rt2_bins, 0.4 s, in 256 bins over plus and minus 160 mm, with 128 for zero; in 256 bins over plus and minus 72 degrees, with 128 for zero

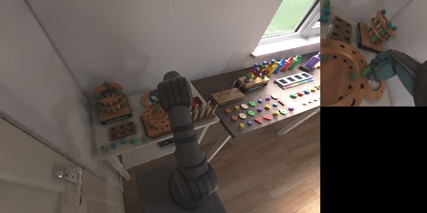R 546 -27 132, 4 -2 -100, 64 77 1, 17, tips 13 23 104, 20 53 105, 5 54 105. Base. Camera 12 132 744, 61 -22 -76, -34 -94 0

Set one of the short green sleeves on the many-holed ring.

0 128 128 128 128 128 128 153 128 122 128 128 136 128 128 134 128 128 128 128
